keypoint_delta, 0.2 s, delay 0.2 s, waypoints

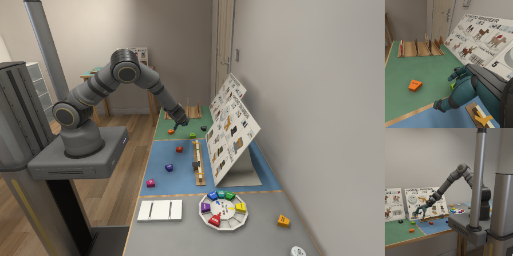R -77 519 993, -36 86 37, 72 0 69, 38, tips 13 5 105, 13 74 105, 5 37 62. Base. Camera 1386, -1 47 88, 100 2 0

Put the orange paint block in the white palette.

R466529574489499470478499492t500499500i500501500m500500500 B500500500
